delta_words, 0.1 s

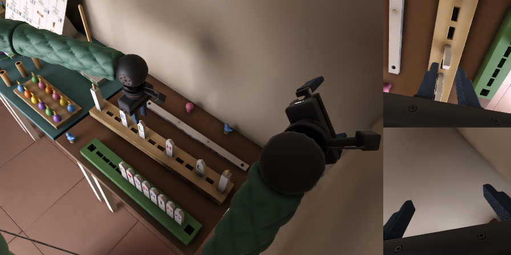R 284 420 346, 60 32 73, 46 61 -65, 110. L -133 772 583, 1 100 0, -59 0 -81, 28. Camera 919, 4 82 58, 100 -5 0

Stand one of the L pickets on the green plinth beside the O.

R right 0 L right 1 down 7 near 1
